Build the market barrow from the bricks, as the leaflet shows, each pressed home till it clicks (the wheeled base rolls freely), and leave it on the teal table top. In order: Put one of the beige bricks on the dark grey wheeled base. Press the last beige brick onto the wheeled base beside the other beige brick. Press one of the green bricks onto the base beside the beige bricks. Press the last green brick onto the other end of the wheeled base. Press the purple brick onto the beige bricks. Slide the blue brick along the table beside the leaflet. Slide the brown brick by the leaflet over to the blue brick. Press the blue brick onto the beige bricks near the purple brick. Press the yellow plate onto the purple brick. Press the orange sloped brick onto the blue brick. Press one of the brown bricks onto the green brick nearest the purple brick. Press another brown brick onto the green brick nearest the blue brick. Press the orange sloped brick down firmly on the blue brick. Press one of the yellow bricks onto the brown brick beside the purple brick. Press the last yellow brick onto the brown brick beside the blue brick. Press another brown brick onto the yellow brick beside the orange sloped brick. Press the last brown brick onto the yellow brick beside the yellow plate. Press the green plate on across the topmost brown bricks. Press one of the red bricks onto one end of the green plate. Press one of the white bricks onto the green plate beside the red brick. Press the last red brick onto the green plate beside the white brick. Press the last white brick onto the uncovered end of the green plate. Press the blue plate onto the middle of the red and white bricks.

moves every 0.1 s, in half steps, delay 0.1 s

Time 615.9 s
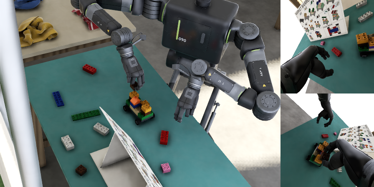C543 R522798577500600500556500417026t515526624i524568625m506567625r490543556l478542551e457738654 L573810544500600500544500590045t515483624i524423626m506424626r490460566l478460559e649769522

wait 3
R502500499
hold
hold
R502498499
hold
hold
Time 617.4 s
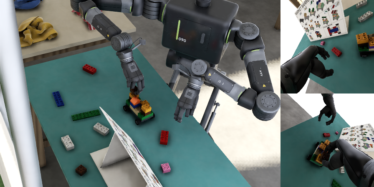C543 R523804576500600500557500418026t515526624i524568625m506567625r490543556l478542551e457740651 L573810544500600500544500590045t515483624i524423626m506424626r490460566l478460559e649769522

R502510499
R503510501
R501514502
R497518504
hold
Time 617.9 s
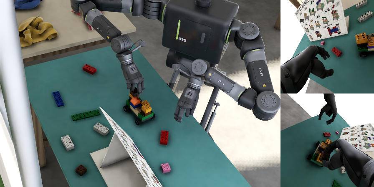C543 R523807575500600499557499418026t515526624i524567625m506567625r490543556l478542551e457741651 L573810544500600500544500590045t515483624i524423626m506424626r490460566l478460559e649769522

hold
hold
hold
R501508502
R500500500
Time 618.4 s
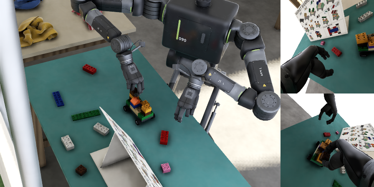C543 R523807576500600499557499418026t515526624i524567625m506567625r490543556l478542551e457741651 L573810545500600500544500590045t515483624i524423626m506424626r490460566l478460559e649769522

R502494499
R502490499
R503490501
hold
hold
